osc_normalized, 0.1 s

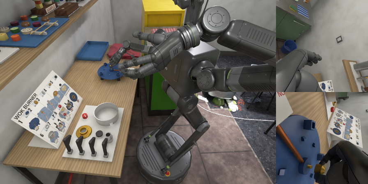R 235 -618 99, 58 -40 -71, 57 82 0, 7, tips 16 32 124, 15 63 125, 7 45 63, -10 43 56, -22 42 51. L 378 216 684, 68 -72 -16, -63 -68 37, 96, tips 15 12 123, 21 -106 124, 4 -106 125, -13 -107 122, -28 -104 102. Base. Camera 527 593 901, -30 -67 -68, -91 42 -1

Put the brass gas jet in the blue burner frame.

[-0.003, 0.004, -0.006, -0.009, -0.005, 0.000, 1.00, 0.000, 0.000, 0.000, 0.000, 0.000, 0.000, 0.000, 0.000, 0.000, 0.000, 0.000, 0.000, 0.000, 0.000, 0.000, 0.000, 0.000, 0.000, 0.000, 0.000, 0.000, -1.00, 0.000, 0.000, 0.000, 0.000, 0.000, 0.000, 0.000, 0.000, 0.000, 0.000, 0.000, 0.000, 0.000, 0.000, 0.000, 0.000, 0.000, 0.000]
